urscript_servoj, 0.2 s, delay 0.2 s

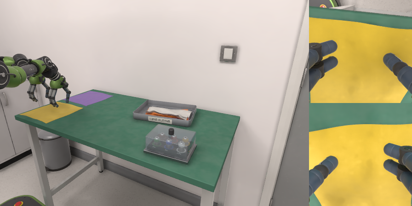R joints -31 -8 100 -21 -58 -146, 432 -47 75, -1 0 -100, -100 -5 1, 59, tips 0 -38 146, 12 38 147, -12 38 147. L joints -17 -15 107 -16 -56 -155, 420 141 76, -2 0 -100, 100 6 -2, 59, tips 0 39 146, 12 -38 147, -12 -37 147. Torso joints 758. Base. Camera -200 -1071 469, 80 50 -35, 53 -85 0
servoj([-0.5422, -0.1417, 1.7528, -0.3613, -1.0074, -2.5536]) # right
rq_move(135) # right
set_thumb([0.000, -0.038, 0.146]) # right
set_index([0.012, 0.038, 0.147]) # right
set_middle([-0.012, 0.038, 0.147]) # right
servoj([-0.3040, -0.2567, 1.8590, -0.2773, -0.9710, -2.7012]) # left
rq_move(135) # left
set_thumb([0.000, 0.039, 0.146]) # left
set_index([0.012, -0.038, 0.147]) # left
set_middle([-0.012, -0.037, 0.147]) # left
set_torso([0.758])
set_base([0.000, 0.000, 0.0000])

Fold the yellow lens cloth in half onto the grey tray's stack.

servoj([-0.5330, -0.1320, 1.6116, -0.3933, -0.8790, -2.4958]) # right
rq_move(134) # right
set_thumb([0.000, -0.039, 0.146]) # right
servoj([-0.3130, -0.2331, 1.7058, -0.3106, -0.8469, -2.6439]) # left
set_middle([-0.012, -0.038, 0.147]) # left
set_base([0.000, 0.000, 0.0001])
